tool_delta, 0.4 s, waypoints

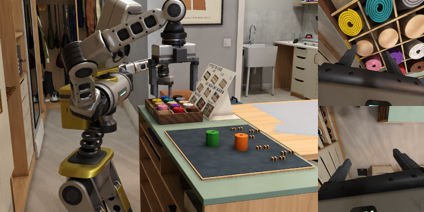R 39 211 1028, 0 100 0, 90 0 43, 110. L 21 492 2168, 0 100 0, 91 0 -41, 70. Base. Camera 602, 0 24 97, 100 1 0

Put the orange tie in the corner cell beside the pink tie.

R500500500 L411619500500499500500 B500500500
